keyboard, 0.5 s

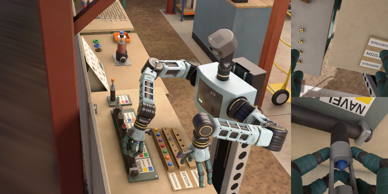R -26 1088 1223, -32 91 -26, 56 -4 -83, 21, tips 19 -17 128, 19 20 130, -19 4 125, -19 -5 125. L 236 950 977, 0 100 0, -45 0 89, 112, tips 19 66 131, 19 -66 131, -19 -66 131, -19 66 131. Base. Camera 2076, 2 54 84, 100 -5 0

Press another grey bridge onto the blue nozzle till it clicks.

R> r16 s1 x14 thumb 0 0 2
